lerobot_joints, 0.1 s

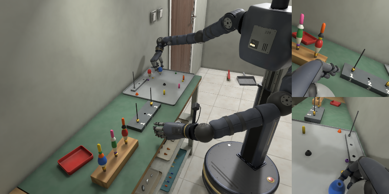R joints -10 58 27 50 100 -83 -63, 333 -633 52, -8 37 -93, 96 27 3, 18, tips 15 23 124, 15 70 125, 6 44 71, -10 40 63, -21 39 57. L joints 55 15 -57 40 121 -50 -19, 665 14 111, -30 -79 -54, -92 38 -4, 96, tips 15 12 123, 21 -106 124, 4 -106 125, -12 -107 122, -28 -104 102. Torso joints 804. Base. Camera 1077 660 755, -36 -76 -54, -89 46 -5
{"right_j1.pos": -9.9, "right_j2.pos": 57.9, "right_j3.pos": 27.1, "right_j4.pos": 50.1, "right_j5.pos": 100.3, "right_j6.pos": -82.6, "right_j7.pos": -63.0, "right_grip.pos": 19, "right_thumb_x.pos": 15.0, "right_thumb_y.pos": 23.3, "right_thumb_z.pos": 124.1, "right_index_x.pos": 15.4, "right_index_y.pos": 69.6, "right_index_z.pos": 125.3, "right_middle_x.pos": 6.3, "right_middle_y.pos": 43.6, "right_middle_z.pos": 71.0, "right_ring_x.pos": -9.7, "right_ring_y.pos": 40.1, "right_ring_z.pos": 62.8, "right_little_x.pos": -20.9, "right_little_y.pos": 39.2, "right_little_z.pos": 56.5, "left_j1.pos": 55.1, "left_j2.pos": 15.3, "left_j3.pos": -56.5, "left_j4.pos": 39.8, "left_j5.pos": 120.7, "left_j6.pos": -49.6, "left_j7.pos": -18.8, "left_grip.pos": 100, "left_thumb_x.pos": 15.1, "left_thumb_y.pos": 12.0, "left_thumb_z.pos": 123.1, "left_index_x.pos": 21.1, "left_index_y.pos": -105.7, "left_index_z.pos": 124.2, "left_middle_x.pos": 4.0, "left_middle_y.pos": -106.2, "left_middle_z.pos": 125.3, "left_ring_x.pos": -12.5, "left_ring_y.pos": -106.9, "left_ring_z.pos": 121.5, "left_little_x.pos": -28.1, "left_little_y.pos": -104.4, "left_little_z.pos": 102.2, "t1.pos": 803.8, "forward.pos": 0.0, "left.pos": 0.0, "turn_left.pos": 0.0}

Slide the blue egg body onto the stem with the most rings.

{"right_j1.pos": -12.1, "right_j2.pos": 58.7, "right_j3.pos": 29.3, "right_j4.pos": 53.2, "right_j5.pos": 100.8, "right_j6.pos": -83.1, "right_j7.pos": -60.3, "right_grip.pos": 4, "right_thumb_x.pos": 15.3, "right_thumb_y.pos": 31.4, "right_thumb_z.pos": 122.7, "right_index_x.pos": 16.1, "right_index_y.pos": 62.2, "right_index_z.pos": 123.8, "right_middle_x.pos": 6.3, "right_middle_y.pos": 43.5, "right_middle_z.pos": 68.9, "right_ring_x.pos": -9.8, "right_ring_y.pos": 40.1, "right_ring_z.pos": 60.6, "right_little_x.pos": -20.0, "right_little_y.pos": 39.2, "right_little_z.pos": 55.1, "left_j1.pos": 55.1, "left_j2.pos": 15.2, "left_j3.pos": -56.5, "left_j4.pos": 39.7, "left_j5.pos": 120.7, "left_j6.pos": -49.6, "left_j7.pos": -18.9, "left_grip.pos": 100, "left_thumb_x.pos": 15.1, "left_thumb_y.pos": 12.0, "left_thumb_z.pos": 123.1, "left_index_x.pos": 21.1, "left_index_y.pos": -105.7, "left_index_z.pos": 124.2, "left_middle_x.pos": 4.0, "left_middle_y.pos": -106.2, "left_middle_z.pos": 125.3, "left_ring_x.pos": -12.5, "left_ring_y.pos": -106.9, "left_ring_z.pos": 121.5, "left_little_x.pos": -28.1, "left_little_y.pos": -104.4, "left_little_z.pos": 102.2, "t1.pos": 803.8, "forward.pos": 0.0, "left.pos": -0.1, "turn_left.pos": 0.0}
